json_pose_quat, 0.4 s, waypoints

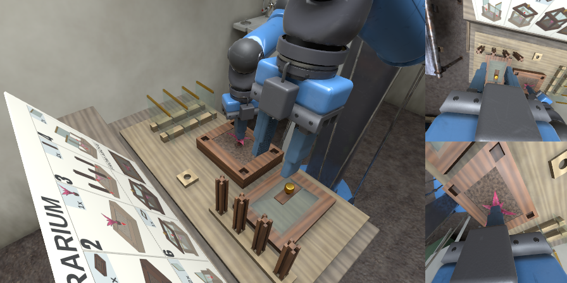R 412 -103 101, 0 0 -100, 89 -45 0, 0. L 591 125 301, 15 0 -99, -4 -100 0, 42. Base. Camera 809 249 540, -48 -57 -67, -76 65 -2
{"right": {"position": [0.412, -0.103, 0.101], "rotation": [0.001, -0.851, -0.526, 0.000], "gripper": 0.000}, "left": {"position": [0.591, 0.125, 0.301], "rotation": [0.001, 0.997, -0.021, 0.074], "gripper": 0.042}, "base": [0.000, 0.000, 0.000]}

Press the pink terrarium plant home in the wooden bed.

{"right": {"position": [0.412, -0.103, 0.085]}, "left": {"rotation": [0.000, 0.997, -0.022, 0.073]}}
